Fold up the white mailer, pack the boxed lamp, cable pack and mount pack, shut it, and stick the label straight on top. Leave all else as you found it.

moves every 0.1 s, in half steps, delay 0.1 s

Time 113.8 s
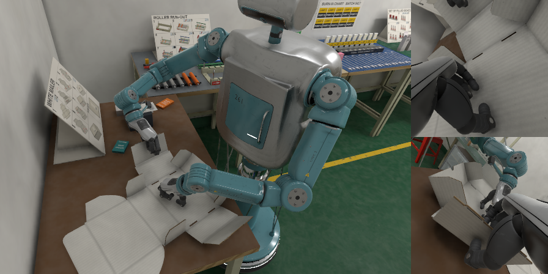C538 R459672441512598486564482425014t517527606i517569608m506543575e458629529 L484691400499600500589501454017t517475607i517431608m506456574e575651383

R464468538t500497500 L503448500503498497500t499512502i497481504
R464456538 L500412497510488495500t498512502
R470454535 L500406494525474490500t499505501i500498500
R480454523 L498414493536464486500i501505499
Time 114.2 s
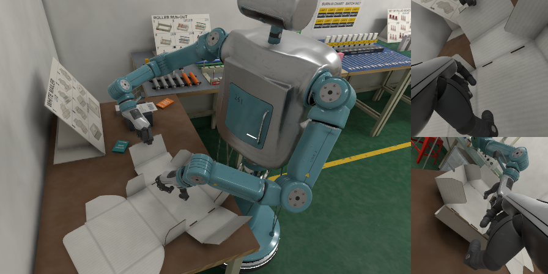C538 R452665449511598486564482425016t517525606i517569608m506543575e457625535 L484679400502600505591501460038t516487609i514413611m506456574e574649381

R492456506 L498418493537460485500t500499500i501506499
R508462488 L502424491537462485500t499499500e490482481
R522476472 L509432487534464485500e501482474
R541490451502502501500 L520446475532466488500
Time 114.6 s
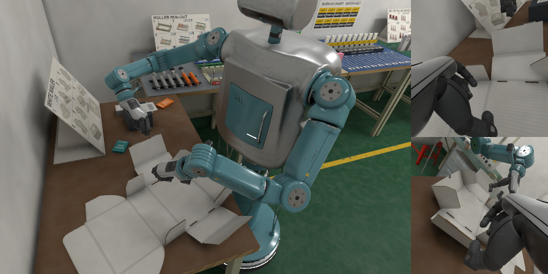C538 R451657449511598487564482425017t517525606i517569608m506543575e455621536 L485662399507594533599498487034t515487609i515419610m506456574e571646379

R555500431503504503500 L532460464532468488500
R564504418503510503500 L544476453533468486500
R568506413506514502500e496520435 L553486446534464485500
R568506413509518505500 L560492441537462485500
